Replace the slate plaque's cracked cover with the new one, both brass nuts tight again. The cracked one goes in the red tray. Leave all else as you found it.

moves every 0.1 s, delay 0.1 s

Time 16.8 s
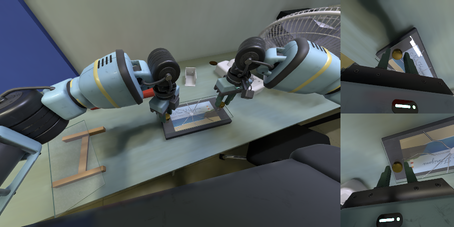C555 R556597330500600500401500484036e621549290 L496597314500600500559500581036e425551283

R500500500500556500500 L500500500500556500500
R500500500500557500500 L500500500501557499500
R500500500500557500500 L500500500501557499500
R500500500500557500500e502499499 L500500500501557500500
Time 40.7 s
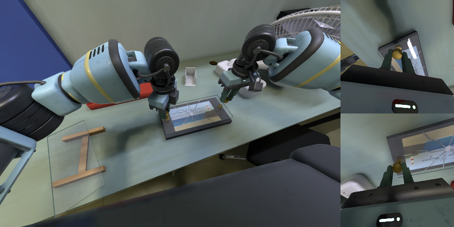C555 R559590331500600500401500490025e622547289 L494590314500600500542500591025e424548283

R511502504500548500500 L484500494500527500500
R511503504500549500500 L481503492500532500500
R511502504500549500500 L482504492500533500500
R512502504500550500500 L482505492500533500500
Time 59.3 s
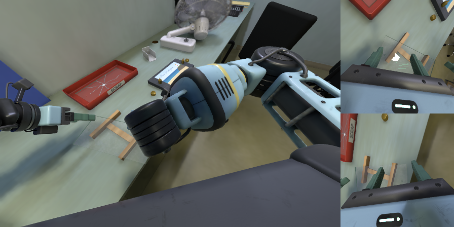C555 R484588302482583554596526492075e559544312 L423587306526582550596474492074e359545218

B488527475
B489524478
B490522480
B491520482
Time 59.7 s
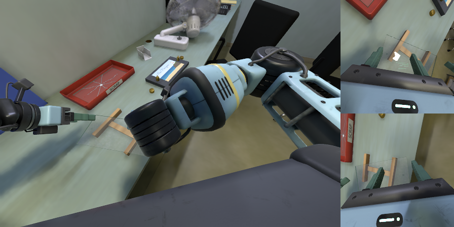C555 R484588302482583554596526492075e559544312 L423587306526582550596474492074e360545218

B492518484
B493515486
B495512488
B496510491
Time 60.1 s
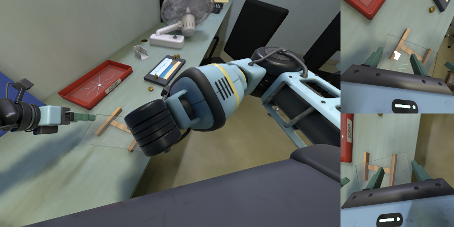C555 R484588302483583554596526492075e559544312 L423587306526582550596474492074e360545218

B497507493
B498505496
hold
hold
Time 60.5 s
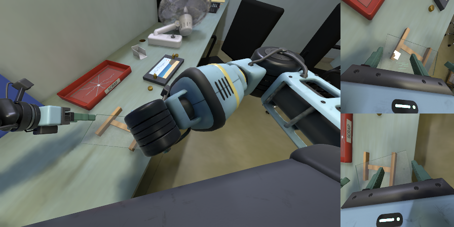C555 R484588302483583554596526492075e559544312 L423587306526582551596474492074e360545218

hold
hold
hold
R499507499 L500507500
R498514499500501500500 L501514500500501500500
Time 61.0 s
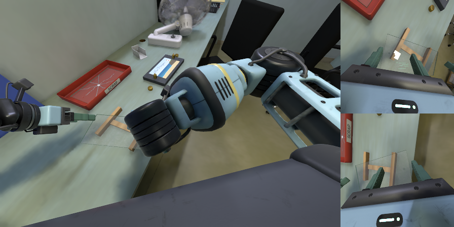C555 R484588302482583554596526492075e559544312 L423587306526582550596474492074e359545218

R496521498 L502521500500502500500
R496525498500501500500 L502525500500502500500
R497523498500501500500 L501522501
R498519499 L501518500500501500500
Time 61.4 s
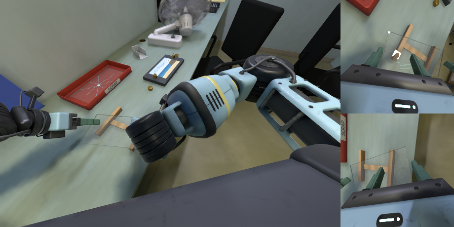C555 R482597301483583554596526491075e557550311 L424597306528582550596474490074e360548219

R499515500 L501515500
R499512500 L501512500
R498507500 L502507500
R496502500 L504502500
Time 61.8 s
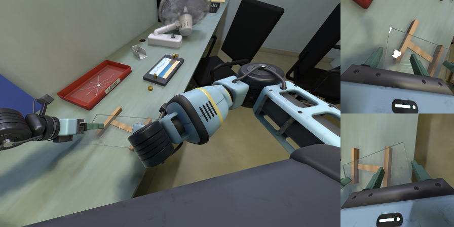C555 R482603301484583554596526490075e556553311 L424602306528582549596474489074e360550219

R495500500 L505500499
R494500500e494496500 L506499499
R494500501 L506499499
R494499501 L506500500
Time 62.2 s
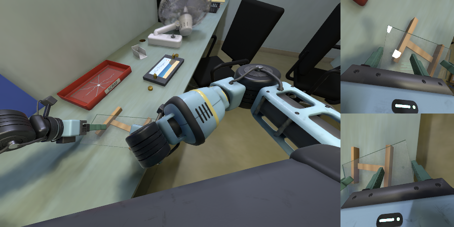C555 R480603301484583554596525490075e554553310 L426603306528582549596474489075e360550220

R494499501 L508500499
R493498501 L509499498
R493495500 L509496498
R493491500 L509492499
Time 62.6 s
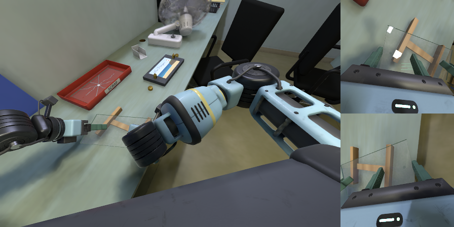C555 R479604301486583554597523490077e553552310 L426603306526583550597476491076e361551221

R493487500 L509488499
R494484500 L509485498
R494479500 L510481498e500490503
R494475500 L509478499e500489503
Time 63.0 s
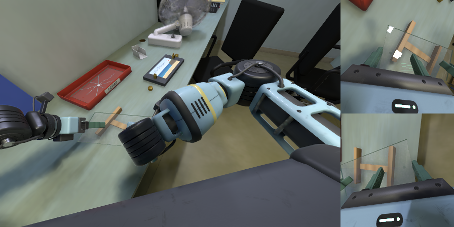C555 R479599301486583554597523490077e553549311 L426597306525583550597476491076e360548221

R493476500e498479501 L509478499e499493501
R493480500e498474501 L509481498
R493487500e498482500 L509489498
hold
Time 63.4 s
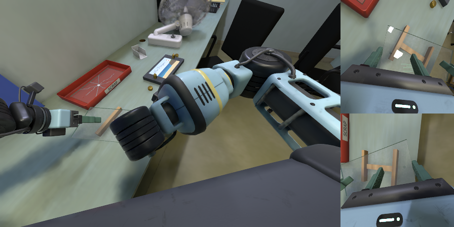C555 R479590301486583554597523489077e552541311 L426589306525583550597477491076e360545221

hold
hold
B501499501
B502497502
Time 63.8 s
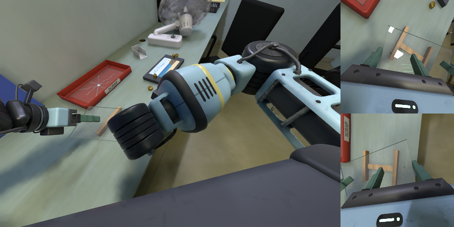C555 R479590301486583554597523489077e552541311 L426589306525583550597477491076e360545221

B504494504
L510499499 B507491507
B510487510
B512484513
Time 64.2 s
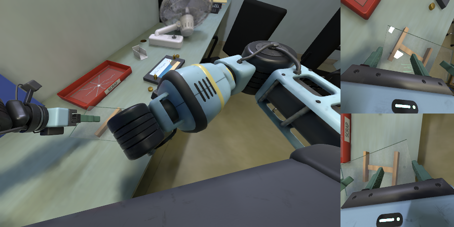C555 R479590301486583554597523489077e552541311 L426589306525583550597477491076e360545221

B514482515
B516479517
B519476519
B521474521
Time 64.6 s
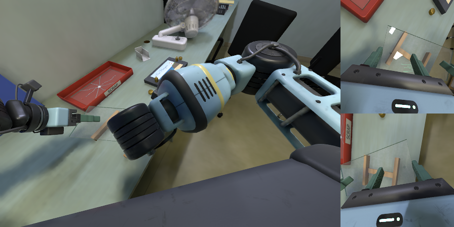C555 R479590301486583554597523489077e552541311 L426589306525583550597477491076e360545221

B522472522
B524469524
R494498500 B526467526
B527466527
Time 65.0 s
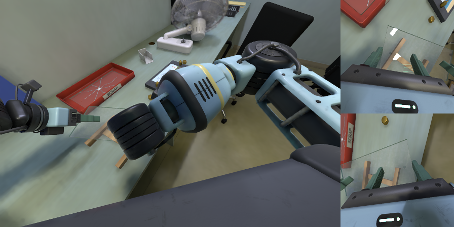C555 R479590301486583554597523489077e552541309 L426589307525583550597477491076e359545221

B528465528
B529464530
B530463531
B530462531
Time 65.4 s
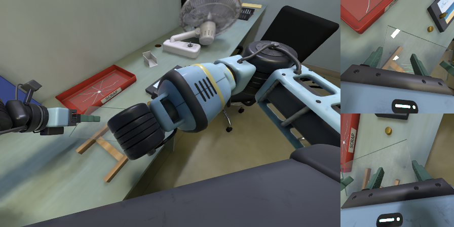C555 R479590301486583554597523489077e552541309 L426589306525583550597477491076e359545221

B530461530
B531461531
B531462531
B531462531
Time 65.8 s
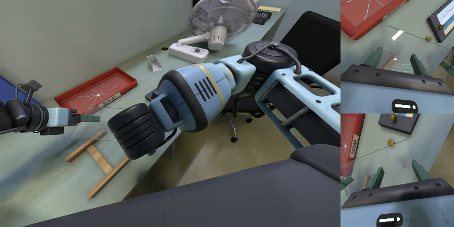C555 R479590301486583554597523489077e552541309 L426589306525583550597477491076e359545221

B530462530
B529463530
B529464529
B528465528
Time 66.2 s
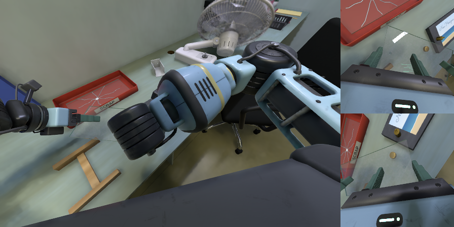C555 R479590301486583554597523489077e552541311 L426589306525583550597477491076e360545221

B526467526
B524469525
B523471524
B521473522
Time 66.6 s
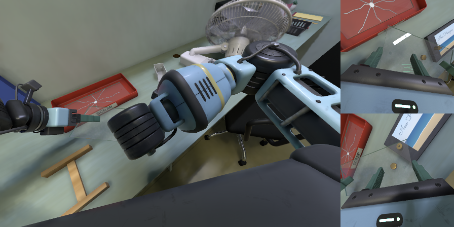C555 R479590301486583554597523489077e552541311 L426589306525583550597477491076e360545221

B520475520
B517478517
B515481515
B513483513
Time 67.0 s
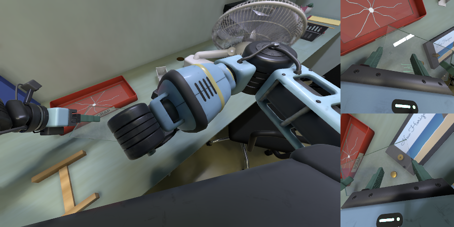C555 R479590301486583554597523489077e552540310 L426589306525583550597477491076e359545221

B511486511
B508489509
B506492506
B503496504
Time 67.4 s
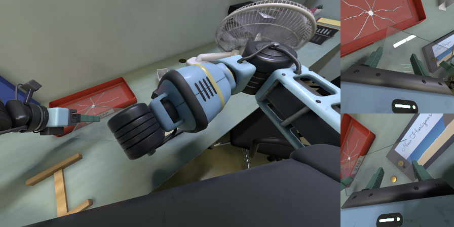C555 R479590301486583554597523489077e552541311 L426589306525583550597477491076e360545221

hold
hold
hold
hold
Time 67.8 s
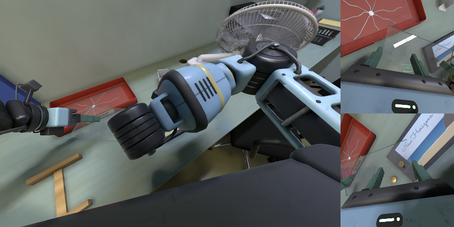C555 R479590301486583554597523489077e552541311 L426589306525583550597477491076e360545221

R498498503500498503500 L514499498500500497500
R504498506501496503500 L519499498500498497500
R515498511501493504500 L530499499500496497500
R524498516500490504500 L539499499500493497500
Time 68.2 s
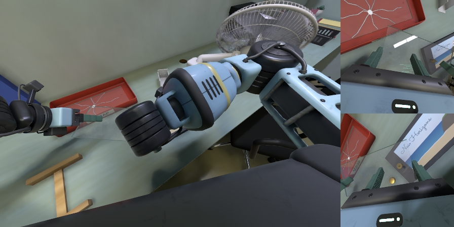C555 R484590303484583553597523494077e560540312 L430589306522583552597477496076e361546225

R529498520500487503500 L544499498500491497500
R530498522500486503500e563497493 L546500497500489497500
R532499522500485503500e567497487 L549501497500488497500
R534499522500485503500e568500481 L551501498500488497500
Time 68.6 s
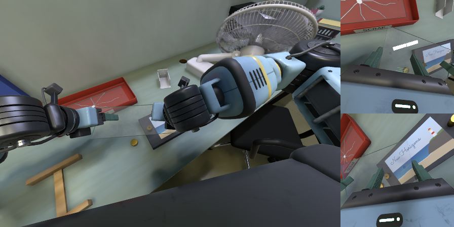C555 R499590312474583549597523512077e586539309 L446589306512583555596477514076e369549243

R535499523500484503500e565501475 L553500499500488497500e541506556
R534499523500484503500e559501471 L553500499500488497500e548504554
R533500522500485503500e553501469 L553500500501487497500e555504551
R532501520500485502500e545501469 L552501500501487498500
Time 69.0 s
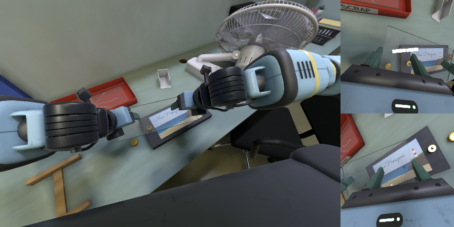C555 R513590321465583543593524529077e606539301 L463589305502583556592476531076e382550260

R529500518500485502500e536501471 L549500501501489498500e556502537
R524500515500487503500e527501476 L544500501500491497500e549491528
R515500509500491503500 L532499501501493497500e534486519
R507499503500494502500 L520499501501496498500e521488511
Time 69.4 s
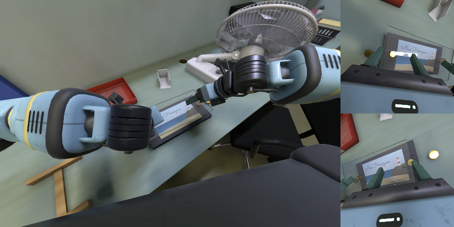C555 R527591330457583536586524546077e622539289 L481590305493583556585476546076e405550277

R501499499 L512499502e510491505
R497499499 Le504491502
hold
L505499501
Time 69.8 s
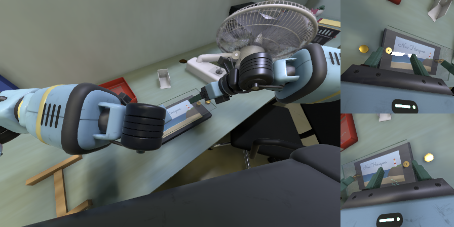C555 R529590331456583535584524548076e625539286 L484590305491582556584476549076e411545280

hold
hold
hold
R495503498 L503502504
R494506500 L502505506
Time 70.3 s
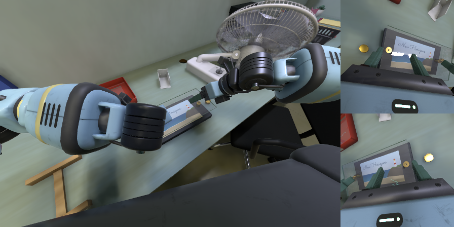C555 R529591332456583535584524548076e625540286 L484590305491583556584476549076e411545280

R493509501 L502508507
R493509501 L502508506
R493508499 L503507504
R494506497 L503505503
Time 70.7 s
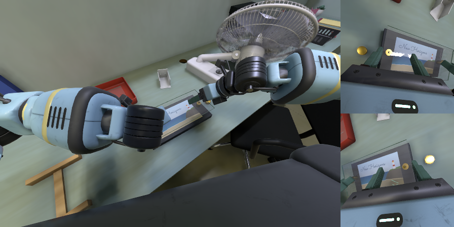C555 R528594333456583535584524548076e624541287 L483594306491583556584476549076e410547279

R495505496 L504504502
R495504496 L504504502
R495504497 L504504502
R495505497 L504504502
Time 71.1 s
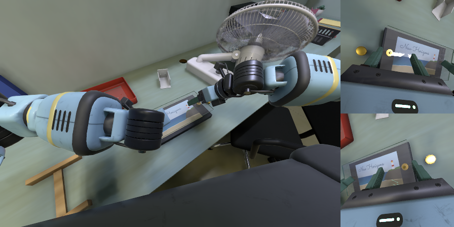C555 R528596333456583535584524548076e624542287 L483596307491583556584476549076e410548279

R495505496 L504504502
R495504496 L504504502
R495502496
hold
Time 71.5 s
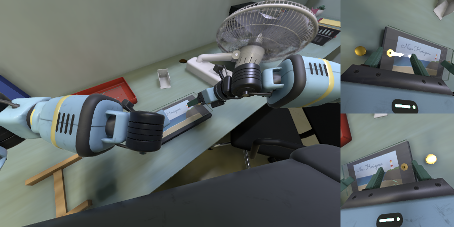C555 R528598333456583535584524548076e624543287 L483598307491583556584476549075e410549279

hold
R496500497 L503501501
R497500498 L502500500
R499500499 L500500500
R501499500499499501500 L499500499501500498500
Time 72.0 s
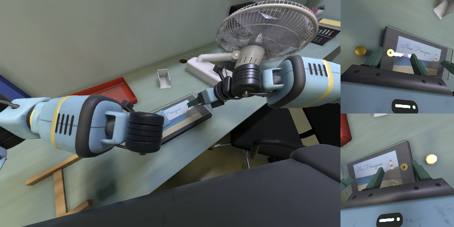C555 R528598333456583535584524549076e624543287 L483598306492582556584476549075e410549279

R503499501 L497500498
R505498503 L495499497e494496498
R504492502 L496492498
R503484502500499499500 L497484498
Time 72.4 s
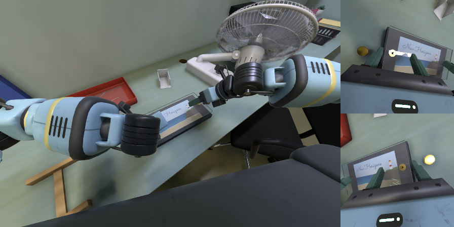C555 R530597334455583534583525549075e625542286 L481596305493582557584474548074e408548278

R506480503501493495500e500487500 L494481496497498498500
R509481506503486490495 L491482494494495496496
R510489507504478484500 L489489492490492494500
R511498507504473481497 L489497491488490493496
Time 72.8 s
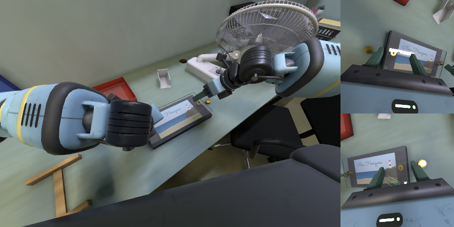C555 R532590336459586530577515561070e625538286 L479590303494586551580474554070e405545277

R512502508504470480500 L488502491487489493500
R513503508503468481497 L488503490487489494496
R513503508501468482500e487492511 L488503489487489494500
R513503508500467483496e486490511 L487503490487488495497
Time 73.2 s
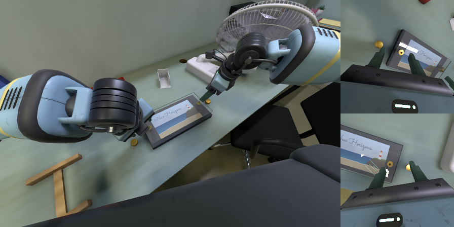C555 R538591339474595519543494590064e620536291 L473590299496594533567478571064e400548274

R513502508499467484500 L488503490487488495500
R513502508498467485497 L488503490487488496497
R513503508496467486500 L488502490487489497500
R512502508495468487500 L488502490487489497500
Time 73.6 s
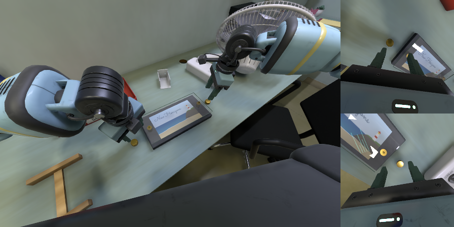C555 R544592343492599506488493599057e612533297 L467592294499599511550491586058e394551270

R509502506496476491500 L491501492490492498500
R506501503497485495500 L494501495494495499500
R503501501498492497500
R501500501 L500500500499499500500
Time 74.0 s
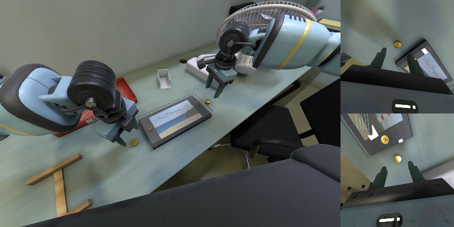C555 R547593345500600500462500593057e608533299 L465592292500600501542499591058e392552268

L500500500
hold
hold
R500507500500500500495 L500507500500500500495
R500515501500500500489 L499515500500500500489
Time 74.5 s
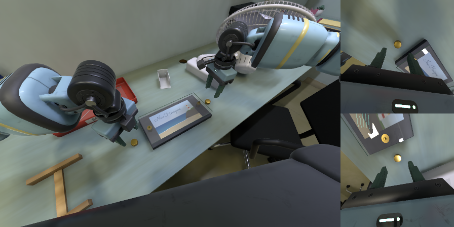C555 R547593345501600500462500592057e608533299 L465592292500600500542500591058e392552268

R500524501 L498523501e498509497
R499528501500500500495e498508502 L498528501500500500495e498510496
R500526501 L499526501
R500519501501500500497 L499520500500500500496
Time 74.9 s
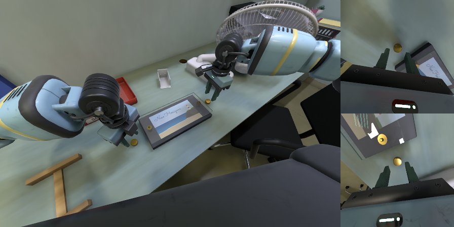C555 R547603345501600500462501592041e607536300 L464603292500600500542500591042e391557266

R501515500 L500515500
R500512500 L500511500
R500508500 L500507500
R500503500500500500482 L500503500500500500482
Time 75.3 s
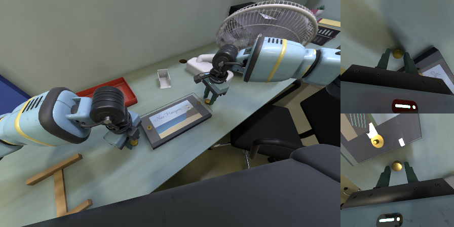C555 R547610345501600500462500592038e607539300 L464609292500600500542500591038e391560266

hold
hold
L500500500
R500500500500500500491 L500500500501500500492
hold
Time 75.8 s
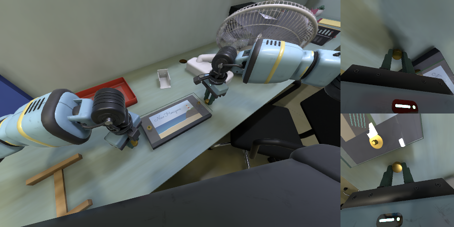C555 R547610345501600500462500592025e607539300 L464609292500600500542500591025e391560266

R500499500
R500492500 L500495500
R500482500 L500489500
R499471499 L500484500
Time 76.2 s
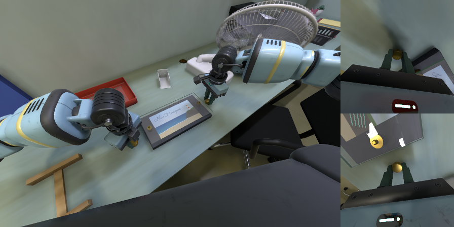C555 R547609345501600500462500592025e607539300 L464608292500600501542499591025e391560266

R498465498500498500500 L501482500
R494466496500490500500 L501478501
R492474493499480500500 L502476502
R490482492499466500500e497490501 L505476504499499500500
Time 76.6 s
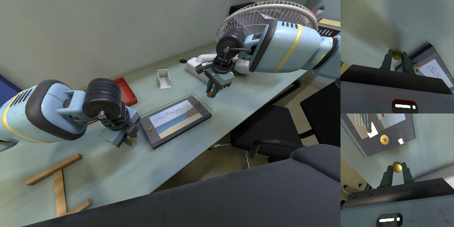C555 R546595345500600501456500590025e608534300 L464601292500600501542499591025e391556267

R490488493500456500500e497492501 L509479506
R489491492500452500500e496496502 L513480509e513480512
R488491491500451500500e495498503 L514482511e512475511
R487492491500451500500e494498503 L516485512501499500500e515480511
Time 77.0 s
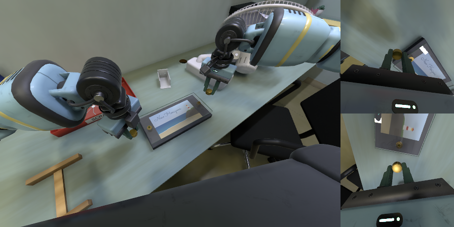C555 R541589341500600500409500542025e606530300 L469590295500600500541500591025e397547272

R486493490500451500500e495498503 L518489513
R486494490500451499500e494498503 L517492512500499500500
R488494491500455499500e494498503 L514493511
R491495493500466500500 L511494509
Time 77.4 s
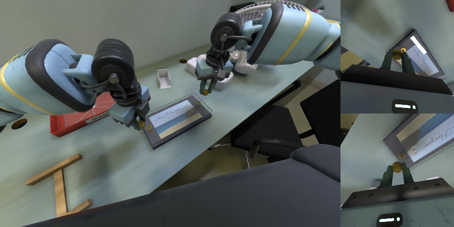C555 R535586337500600500404500471025e603530302 L476586301500600500540500592025e404543276

R494497495500479500500 L509495506
R497498498500489500500 L506497504
R499499499500495500500
L500500501500499500500
